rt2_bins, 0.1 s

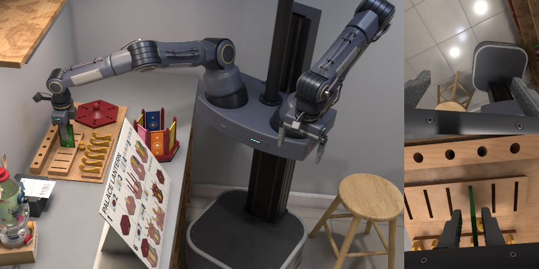R 531 -523 91, 0 0 -100, -86 -51 0, 26. L 344 284 310, 0 0 -100, 0 -100 0, 110. Base. Camera 1508 696 1292, -66 -43 -62, -58 82 5

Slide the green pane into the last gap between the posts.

0 128 128 128 128 128 128 255 128 128 128 128 128 128 0 128 128 128
